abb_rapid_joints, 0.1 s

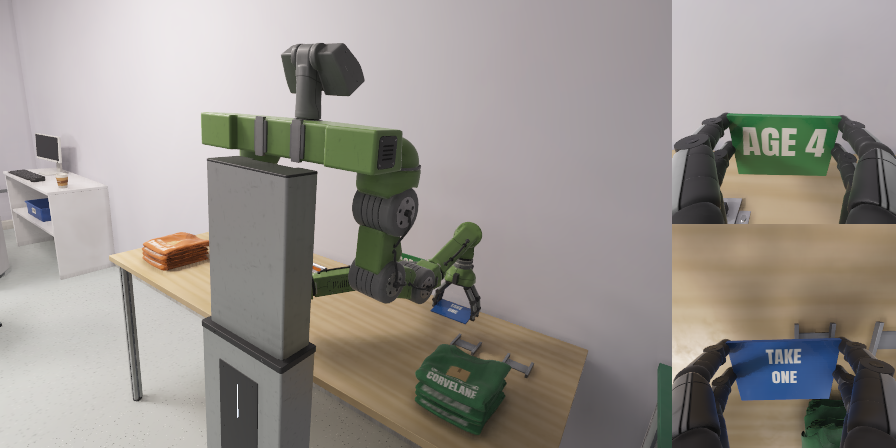R joints 6 -2 59 53 124 143 -152, 533 -244 109, -1 0 -100, 0 -100 0, 113, tips 19 -65 148, 18 65 148, -18 65 149, -18 -65 148. L joints -37 -13 32 77 95 45 -28, 618 -17 179, 100 0 -10, 0 -100 0, 113, tips 19 65 148, 18 -65 148, -18 -65 148, -18 64 148. Torso joints 733. Base. Camera -681 -634 733, 77 57 -29, 61 -79 6
T_ROB_R: MoveAbsJ [5.8,-1.8,59.2,52.6,123.8,142.8,-151.9], vmax, fine, tool0;
T_ROB_R: g_MoveTo 113.3;
T_ROB_R: Set_thumb [18.7,-64.7,148.1];
T_ROB_R: Set_index [18.4,64.5,147.9];
T_ROB_R: Set_middle [-18.4,64.8,148.5];
T_ROB_R: Set_ring [-18.4,-64.6,148.4];
T_ROB_L: MoveAbsJ [-36.9,-13.1,32.1,77.2,95.0,44.8,-28.4], vmax, fine, tool0;
T_ROB_L: g_MoveTo 113.3;
T_ROB_L: Set_thumb [18.8,64.6,147.9];
T_ROB_L: Set_index [18.4,-64.7,148.1];
T_ROB_L: Set_middle [-18.4,-64.9,148.1];
T_ROB_L: Set_ring [-18.4,64.4,148.1];
Set_torso [732.5];
Set_base [0.0,0.0,0.0];

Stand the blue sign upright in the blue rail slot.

T_ROB_R: MoveAbsJ [5.9,-1.9,59.3,52.7,123.8,142.8,-152.0], vmax, fine, tool0;
T_ROB_R: g_MoveTo 98.3;
T_ROB_R: Set_thumb [18.7,-36.6,150.2];
T_ROB_R: Set_index [18.4,20.1,148.6];
T_ROB_R: Set_middle [-18.4,21.4,149.3];
T_ROB_R: Set_ring [-18.4,-21.5,149.2];
T_ROB_L: MoveAbsJ [-37.0,-13.1,32.1,77.3,94.9,44.9,-28.4], vmax, fine, tool0;
T_ROB_L: g_MoveTo 98.5;
T_ROB_L: Set_thumb [18.8,37.5,150.1];
T_ROB_L: Set_index [18.4,-21.5,149.1];
T_ROB_L: Set_middle [-18.4,-21.0,149.0];
T_ROB_L: Set_ring [-18.4,21.5,149.0];
Set_base [-0.9,54.7,0.0];
